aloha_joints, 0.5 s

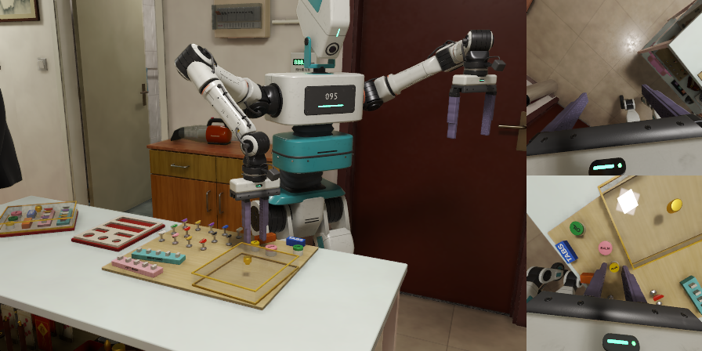R joints -41 126 8 111 107 -46 30, 388 -397 48, 0 0 -100, 0 -100 0, 36. L joints 124 34 -111 75 -63 97 -143, 521 235 313, 0 0 -100, 0 -100 0, 128. Torso joints 357. Base. Camera 1497 -923 538, -87 43 -25, 44 90 0
[2.170, 0.599, -1.936, 1.313, -1.101, 1.692, -2.490, 1.00, -0.712, 2.203, 0.132, 1.933, 1.873, -0.810, 0.521, 0.28, 0.357, 0.000, 0.000, 0.000]

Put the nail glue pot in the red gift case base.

[2.170, 0.599, -1.936, 1.313, -1.101, 1.692, -2.490, 1.00, -0.789, 2.213, 0.150, 1.914, 1.846, -0.762, 0.543, 0.16, 0.357, 0.000, 0.000, 0.000]
